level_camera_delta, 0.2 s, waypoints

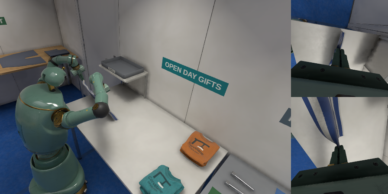R -266 763 1054, 20 97 17, 74 -26 62, 3. L -541 763 1369, 21 96 19, 73 -28 62, 2. Base. Camera 997, 3 56 83, 100 -5 0

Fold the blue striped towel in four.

R499481482502501497503 L490481492502500498498 B500500500
